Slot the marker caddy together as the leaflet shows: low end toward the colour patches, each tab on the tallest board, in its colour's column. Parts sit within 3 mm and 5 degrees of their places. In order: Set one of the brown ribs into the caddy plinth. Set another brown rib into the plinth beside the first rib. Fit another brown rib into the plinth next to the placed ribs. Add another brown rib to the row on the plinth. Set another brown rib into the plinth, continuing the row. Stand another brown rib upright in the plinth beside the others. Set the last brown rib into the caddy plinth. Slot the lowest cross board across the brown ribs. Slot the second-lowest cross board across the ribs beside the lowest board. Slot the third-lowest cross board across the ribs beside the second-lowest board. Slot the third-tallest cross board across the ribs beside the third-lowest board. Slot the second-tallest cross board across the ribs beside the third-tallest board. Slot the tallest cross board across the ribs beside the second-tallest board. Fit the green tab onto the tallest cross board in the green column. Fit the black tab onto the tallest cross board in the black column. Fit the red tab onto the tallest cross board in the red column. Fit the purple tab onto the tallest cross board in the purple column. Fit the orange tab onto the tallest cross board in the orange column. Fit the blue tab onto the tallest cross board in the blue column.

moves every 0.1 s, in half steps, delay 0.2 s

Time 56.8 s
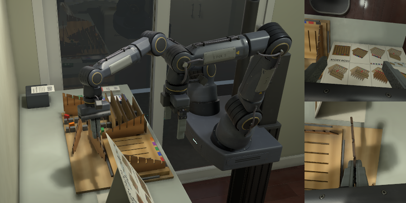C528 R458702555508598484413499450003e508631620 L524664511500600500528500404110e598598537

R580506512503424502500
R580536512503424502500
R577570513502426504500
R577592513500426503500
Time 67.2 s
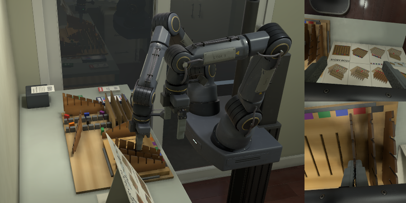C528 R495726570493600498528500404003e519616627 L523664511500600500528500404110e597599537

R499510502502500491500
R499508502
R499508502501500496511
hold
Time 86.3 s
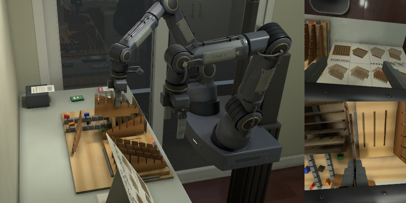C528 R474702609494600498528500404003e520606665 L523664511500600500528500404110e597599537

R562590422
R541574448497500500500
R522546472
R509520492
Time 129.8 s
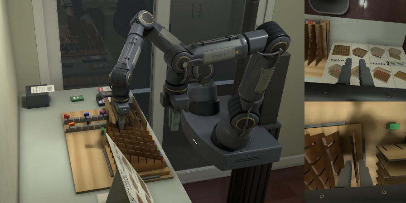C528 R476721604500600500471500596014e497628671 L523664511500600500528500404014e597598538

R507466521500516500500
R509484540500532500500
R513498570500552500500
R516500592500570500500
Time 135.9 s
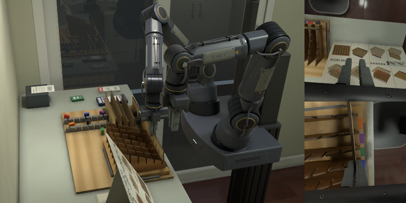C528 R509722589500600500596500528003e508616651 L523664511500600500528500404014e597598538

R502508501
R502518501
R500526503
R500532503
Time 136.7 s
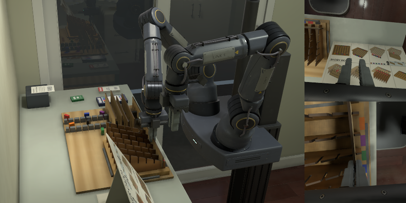C528 R509730589500600500596500528003e506618648 L523664511500600500528500404014e597598538

R500510503500500500510
hold
R503504502
hold
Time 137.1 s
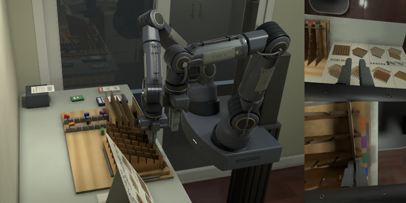C528 R509733589500600500596500528003e505620646 L523664511500600500528500404014e597598538

hold
hold
R502484501
R502468501
R500456503
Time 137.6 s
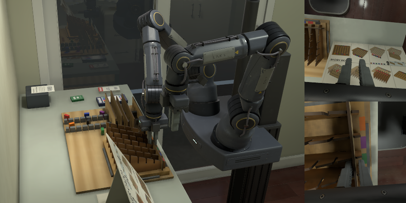C528 R509733589500600500596500528013e505620645 L523664511500600500528500404014e597598538

R499450507500500500503
R496466525
R491484549
R483496582
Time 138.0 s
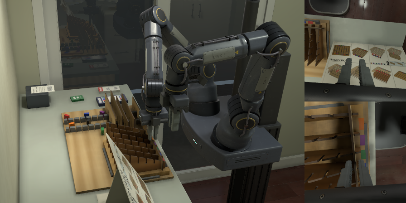C528 R509725589500600500596500528013e508617650 L523664511500600500528500404014e597598538

R477498609e516482589
R474500625e525482600
R473500630e537482598
R474500628
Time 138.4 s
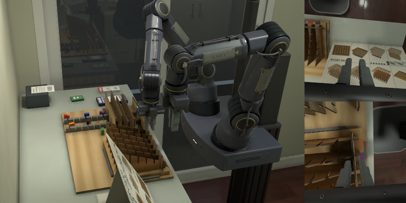C528 R505723608500600500596500528016e512612669 L523664511500600500528500404014e597598538

R472498631
R473498630
R473500630
R475502621
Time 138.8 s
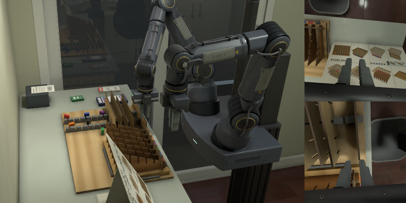C528 R500723632500600500596500528016e520609683 L523664511500600500528500404014e597598538

R478504608
R484512577
R491520549
R495516522
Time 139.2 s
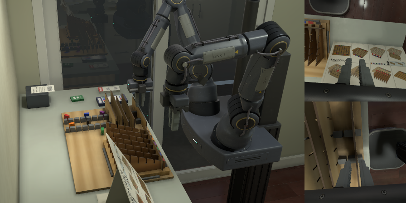C528 R494724659500600500596500528016e532607694 L523664511500600500528500404014e597598538

hold
hold
hold
hold
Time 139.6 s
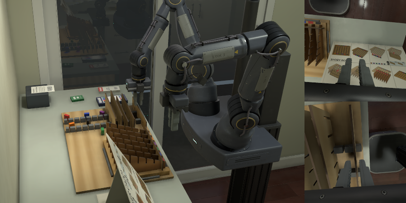C528 R493727663500600500596500528016e531608695 L523664511500600500528500404014e596598538

hold
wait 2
R503506500
R503516500
R503530500
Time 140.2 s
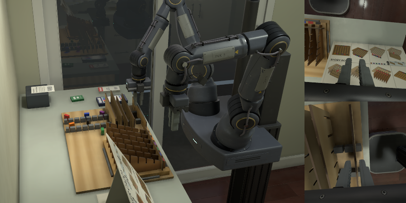C528 R493727663500600500596500528016e531608695 L523664511500600500528500404014e597598538

R503538500
R503532500
R503520500
R503510500
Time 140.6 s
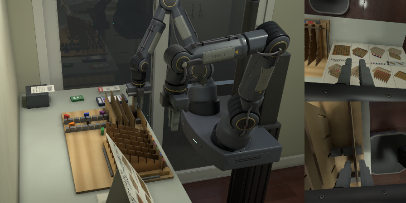C528 R493734663500600500596500528016e525610695 L523664511500600500528500404014e596598538

hold
hold
R502498501500500500484
hold
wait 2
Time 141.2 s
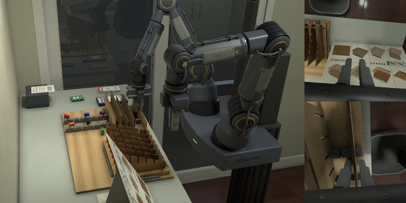C528 R493736663500600500596500528016e523612695 L523664511500600500528500404014e597598538

hold
hold
hold
hold
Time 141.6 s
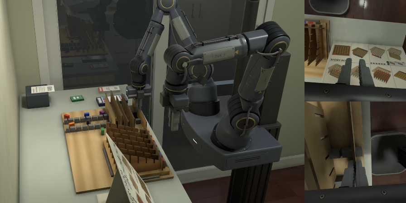C528 R493736663500600500596500528003e523612695 L523664511500600500528500404014e597598538

R502484501
R502466501
R503438500
R502412494
R504402475
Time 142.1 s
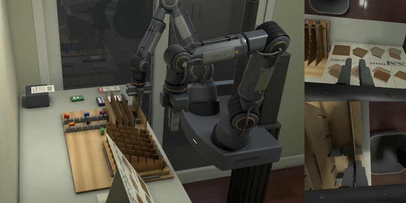C528 R493731663500600500596500528003e526610695 L523664511500600500528500404014e597598538

R506410451
R509436418
R513462390
R517484373
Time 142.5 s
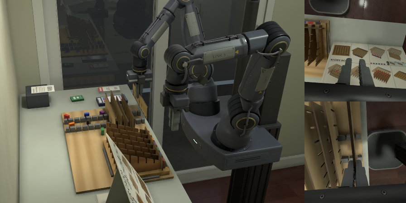C528 R494712656500600500596500528003e540603693 L523664511500600500528500404014e597598538

R518496368
R518500366e413526449
R516498367
R518498366
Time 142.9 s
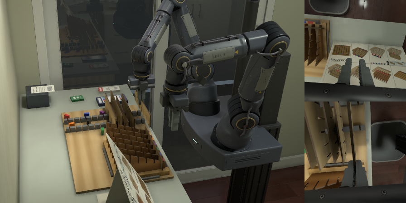C528 R497709630500600501596500528003e530605687 L523664511500600500528500404014e596598538

R517502370
R518514378
R515528392
R511534422
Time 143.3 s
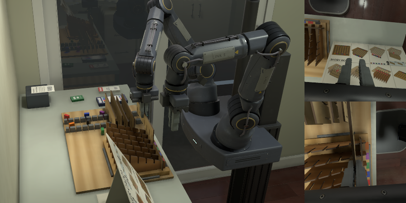C528 R501710598500600501596500528003e511612665 L523664511500600500528500404014e597598538

R507532452
R502520478
hold
hold
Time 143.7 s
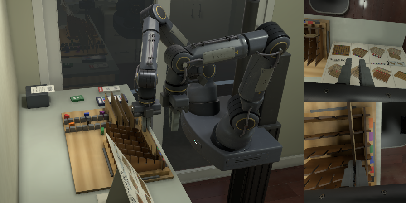C528 R502716586500600501596500528003e507616654 L523664511500600500528500404014e597598538

hold
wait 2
R502498504
hold
hold
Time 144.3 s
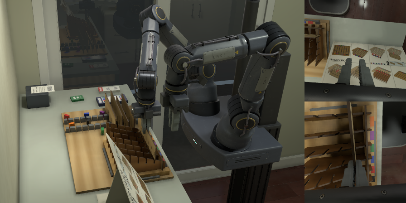C528 R502717586500600500596500528003e507617653 L523664511500600500528500404014e597598538

hold
R500504503
R500510503
R500522503
R502534501
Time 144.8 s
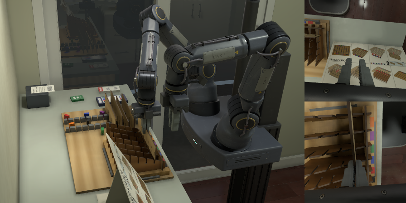C528 R502718586500600500596500528003e506617652 L523664511500600500528500404014e597598538

R502542501
R502542501
R502538501
R500530503
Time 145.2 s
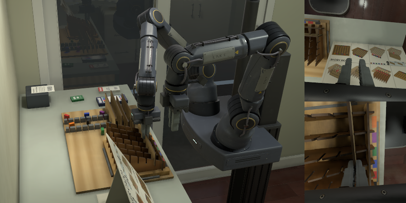C528 R502725586500600500596500528003e504619650 L523664511500600500528500404014e597598538

R502520501
R502512501499500502510
hold
hold
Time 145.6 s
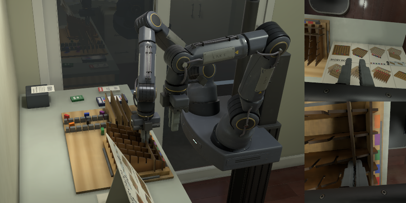C528 R502731586500600500596500528003e502622647 L523664511500600500528500404014e597598538

hold
hold
hold
hold
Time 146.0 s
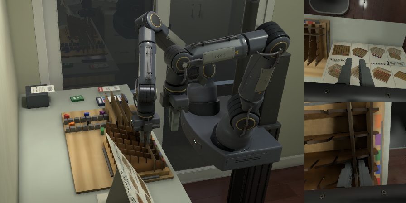C528 R502731586500600500596500528013e502623647 L523664511500600500528500404014e597598538

hold
hold
R500486503
R500468503e503492518
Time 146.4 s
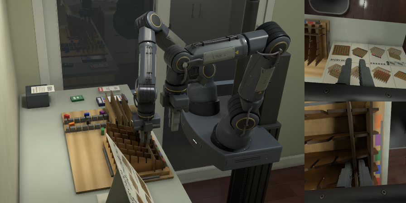C528 R502731586499600500596501528013e502622647 L523664511500600500528500404014e597598538

R500438503
R501418506
R494416523
R483432547
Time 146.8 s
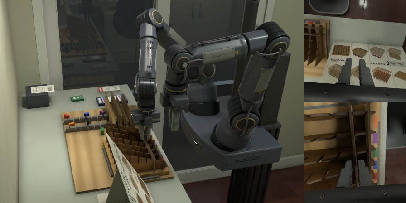C528 R502722587499600500596501528013e504620650 L523664511500600500528500404014e597598538

R470458579
R462482602
R455496617
R451498625
